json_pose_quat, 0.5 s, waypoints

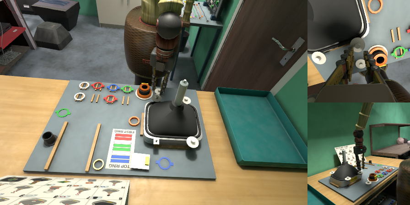R 504 96 897, -1 0 -100, -16 -99 0, 27. Base. Camera 1040 96 1400, -66 -1 -75, -13 99 10
{"arm": {"position": [0.504, 0.096, 0.897], "rotation": [0.001, 0.997, -0.082, -0.003], "gripper": 0.027}, "base": [0.000, 0.000, 0.000]}

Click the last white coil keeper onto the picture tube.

{"arm": {"position": [0.424, 0.101, 0.857], "rotation": [0.001, 0.997, -0.082, -0.005]}}
